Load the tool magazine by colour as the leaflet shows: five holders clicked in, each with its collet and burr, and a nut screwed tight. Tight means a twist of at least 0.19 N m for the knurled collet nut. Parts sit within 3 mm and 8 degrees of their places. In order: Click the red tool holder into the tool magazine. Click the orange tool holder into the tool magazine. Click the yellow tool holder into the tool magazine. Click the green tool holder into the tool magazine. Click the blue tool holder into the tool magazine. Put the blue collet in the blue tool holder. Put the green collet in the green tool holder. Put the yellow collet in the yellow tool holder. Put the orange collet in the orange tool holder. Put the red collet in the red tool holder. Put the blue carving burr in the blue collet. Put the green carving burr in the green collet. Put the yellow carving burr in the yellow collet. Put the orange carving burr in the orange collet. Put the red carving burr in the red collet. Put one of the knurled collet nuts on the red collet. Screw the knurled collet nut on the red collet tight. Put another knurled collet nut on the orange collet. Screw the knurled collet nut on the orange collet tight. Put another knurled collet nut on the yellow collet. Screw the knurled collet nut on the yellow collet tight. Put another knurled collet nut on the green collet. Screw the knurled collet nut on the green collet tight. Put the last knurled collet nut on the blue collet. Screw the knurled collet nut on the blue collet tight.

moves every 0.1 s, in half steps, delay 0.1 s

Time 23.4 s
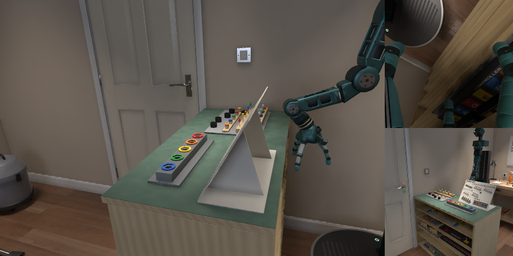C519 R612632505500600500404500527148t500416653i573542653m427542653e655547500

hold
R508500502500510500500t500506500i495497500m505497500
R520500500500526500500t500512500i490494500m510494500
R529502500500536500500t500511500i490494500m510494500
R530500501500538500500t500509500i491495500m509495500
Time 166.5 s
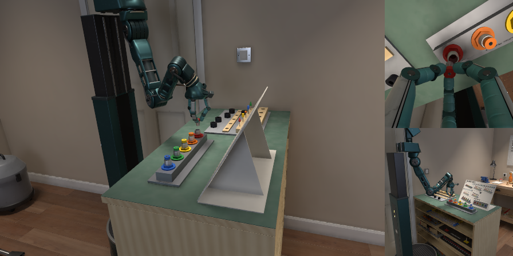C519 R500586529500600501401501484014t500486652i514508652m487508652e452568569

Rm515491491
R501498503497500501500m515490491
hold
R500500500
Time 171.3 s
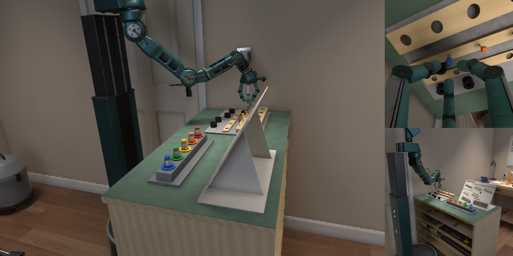C519 R572589611500600500405500470032t500476652i521512652m479512653e492551601

R498536499
R498542499499498502500t500504500i496498500
R500538500t500504500i496498500m505497500
R500528500500500500500t500504500i496498500m505497500
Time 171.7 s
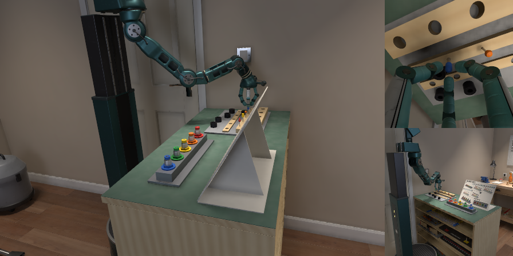C519 R572595611500600500405500469022t500480652i517510652m484509653e491552601

R498518499t500504500i496498500m505497500
R500508500t500504500i496497500m505497500
Rt500504500i496497500m505497500
R500500500t500504500i496497500m505497499
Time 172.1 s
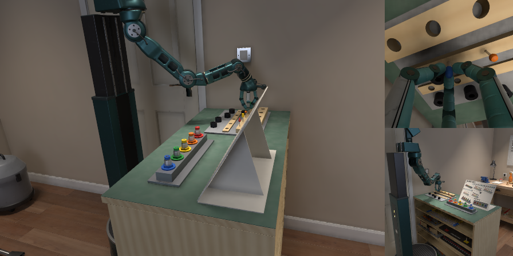C519 R572599611500600500405500469011t500485652i513507653m489506653e491552601

Rt500502499i496498498m504498497
Rt500507496i490494494m510494493
Rt500511494i485491490m516491490
Rt500512493i484491489m516490489
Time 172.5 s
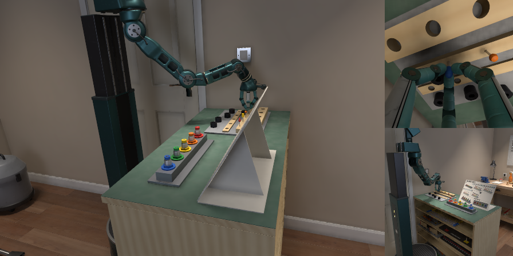C519 R572599611500600500405500469008t500487652i511507652m491505652e491553601

Ri485491490m516491490
R500496500t500511494
R500482500
R500464500
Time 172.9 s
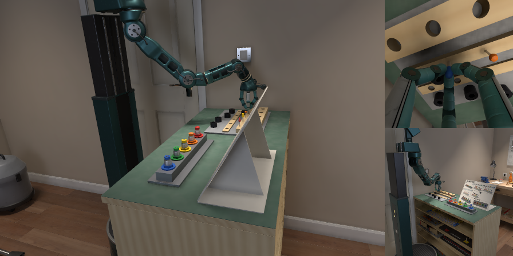C519 R572598611500600500405500469007t500487651i511506652m491505652e491553601

R494456495
R486454487
R465456466
R445462443500502500500
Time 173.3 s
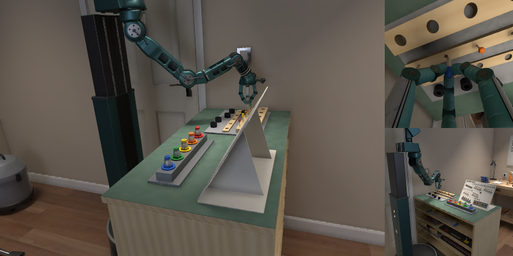C519 R570589609500600500405500469007t500487651i511506652m491505652e491552600

R431472426
R427478419501502503500
R427484415501502503500
R430488414499502502500
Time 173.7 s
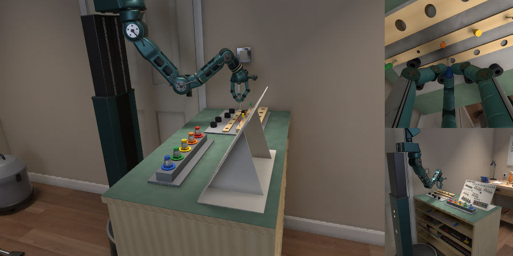C519 R556583594501600500404501470007t500487651i511506652m491505652e483559594

R433490411499502502500
R435490408499502502500
R440490403499504502500
R442492402
